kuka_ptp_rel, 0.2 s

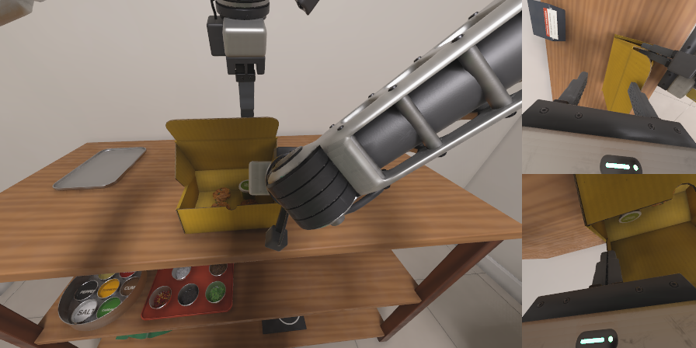R joints 143 15 -126 134 -123 70 130, 438 -65 119, 86 -1 -50, 3 100 3, 1. L joints 124 8 -84 75 99 -100 -21, 469 -9 257, 38 0 -93, -93 -1 -38, 71. Torso joints 233. Base. Head -5 33. Camera 129 -7 326, 83 -7 -55, -8 -100 0

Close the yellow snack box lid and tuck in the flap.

R: GRIP(0.0)
L: PTP_REL {A1 -0.89, A2 1.56, A3 0.11, A4 5.14, A5 -0.08, A6 0.73, A7 3.49}
L: GRIP(71.0)
